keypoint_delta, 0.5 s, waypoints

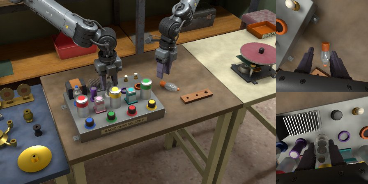R -103 776 973, 0 100 0, 91 0 42, 34. L 124 799 1091, -6 99 -11, 64 12 76, 41. Base. Camera 880, 1 64 77, 100 -2 0

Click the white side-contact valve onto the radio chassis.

R500507501531499513470499484 L494512492503494532523508518 B500500500
